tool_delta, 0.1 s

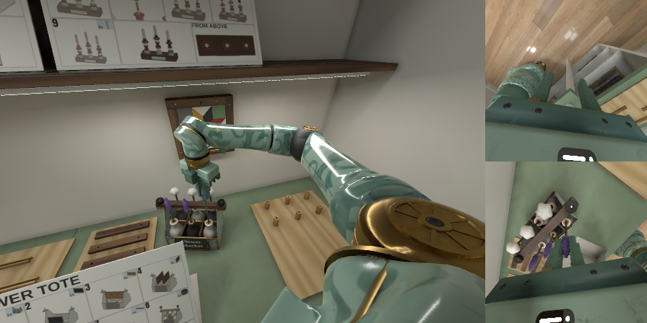R -123 392 396, 0 100 1, 84 0 -54, 14. L -606 449 -270, -1 100 -1, -75 0 66, 48. Base. Head -45 34. Camera 1463, 0 56 83, 100 0 0

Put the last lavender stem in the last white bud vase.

R500500517500500500495 L500500500 B500500500 E500500
